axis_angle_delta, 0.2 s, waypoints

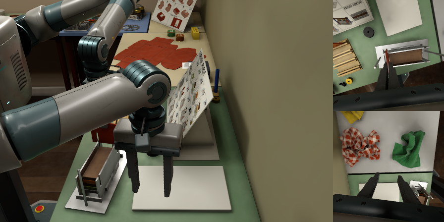R 626 -398 247, 0 0 -100, -99 13 0, 60. L 431 -55 172, 0 0 -100, -13 -99 0, 4. Base. Camera 694 -874 758, -6 84 -54, 100 6 -1

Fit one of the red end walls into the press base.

right position: 0.0 0.0 0.0
left position: 0.0 0.0 -0.4; rotation: -0.83 -0.55 -0.07 0.1; gripper: 0.0
base: 0.0 0.0 0.0
